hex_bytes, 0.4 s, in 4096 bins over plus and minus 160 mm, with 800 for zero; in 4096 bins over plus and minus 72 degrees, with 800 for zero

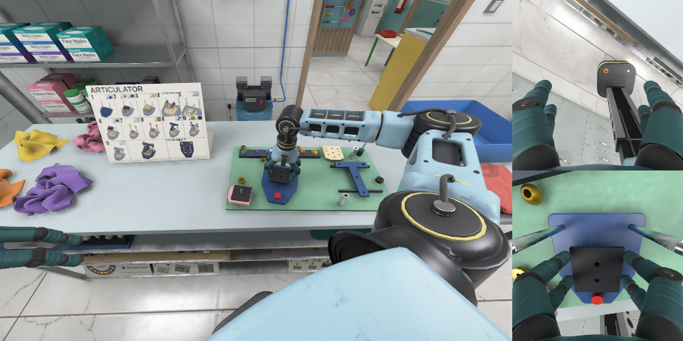R 93 511 423, 0 100 0, 98 0 -19, 63, tips 19 -40 131, 19 39 131, -19 39 131, -19 -41 131. L -344 299 52, 0 100 0, 84 0 55, 112, tips 19 66 131, 19 -66 131, -19 -66 131, -19 66 131. Base. Head -33 50. Camera 574, 0 76 65, 100 0 0

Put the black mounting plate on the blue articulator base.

8037FA8CA7FF7FF7F2908800800800800800800800800800800800800800800800800800800000800800800800800800800800800800800800800800800800800
